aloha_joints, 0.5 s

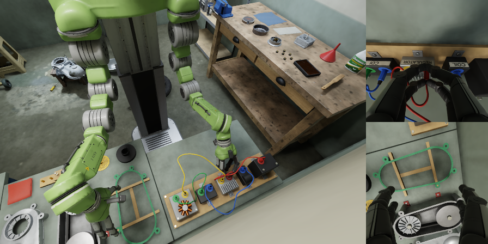R joints 13 23 57 39 119 154 117, 611 -301 160, 7 5 -100, 97 -23 6, 126, tips 18 -74 147, 18 74 147, -18 74 147, -18 -74 147. L joints 0 -10 53 71 27 -91 -64, 640 201 69, 60 0 -80, 0 100 0, 0, tips 18 2 146, 18 -6 147, -18 -9 146, -18 7 146. Torso joints 679. Base. Camera 763 -110 830, -50 24 -83, 40 92 3
[0.008, -0.174, 0.924, 1.235, 0.478, -1.595, -1.110, 0.00, 0.018, 0.002, 0.146, 0.018, -0.006, 0.147, -0.018, -0.009, 0.146, -0.018, 0.007, 0.146, 0.223, 0.399, 0.996, 0.681, 2.070, 2.693, 2.042, 1.00, 0.018, -0.074, 0.147, 0.018, 0.074, 0.147, -0.018, 0.074, 0.147, -0.018, -0.074, 0.147, 0.679, 0.000, 0.000, 0.000]

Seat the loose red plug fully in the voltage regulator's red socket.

[0.011, -0.179, 0.907, 1.236, 0.467, -1.564, -1.125, 0.00, 0.018, -0.033, 0.117, 0.018, 0.044, 0.100, -0.018, 0.038, 0.105, -0.018, -0.039, 0.103, 0.222, 0.402, 0.990, 0.683, 2.073, 2.690, 2.045, 1.00, 0.018, -0.074, 0.147, 0.018, 0.074, 0.147, -0.018, 0.074, 0.147, -0.018, -0.074, 0.147, 0.680, 0.000, 0.000, 0.000]
